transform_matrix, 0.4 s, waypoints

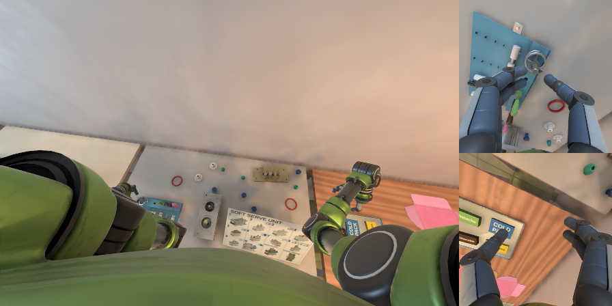R 395 -552 197, 0 0 -100, 87 50 0, 90, tips 0 -55 146, 12 53 147, -12 53 147. L 238 587 124, 0 0 -100, 94 35 0, 27, tips 0 22 146, 12 -21 146, -12 -21 146. Base. Camera 99 11 1022, 50 8 -86, 16 -99 0
right matrix: -0.499 0.867 0.002 0.395 0.867 0.499 0.003 -0.552 0.002 0.003 -1.000 0.197; gripper: 0.090; thumb: 0.000 -0.055 0.146; index: 0.012 0.053 0.147; middle: -0.012 0.053 0.147
left matrix: -0.345 0.939 0.001 0.238 0.939 0.345 0.004 0.587 0.003 0.003 -1.000 0.124; gripper: 0.027; thumb: 0.000 0.022 0.146; index: 0.012 -0.021 0.146; middle: -0.012 -0.021 0.146
base: 0.000 0.000 0.000

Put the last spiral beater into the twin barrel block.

right matrix: -0.499 0.866 0.003 0.395 0.867 0.499 0.003 -0.552 0.001 0.004 -1.000 0.197
left matrix: -0.350 0.937 0.001 0.237 0.937 0.350 0.004 0.585 0.004 0.002 -1.000 0.095; gripper: 0.026; thumb: 0.000 0.023 0.146; index: 0.012 -0.021 0.147; middle: -0.012 -0.022 0.146
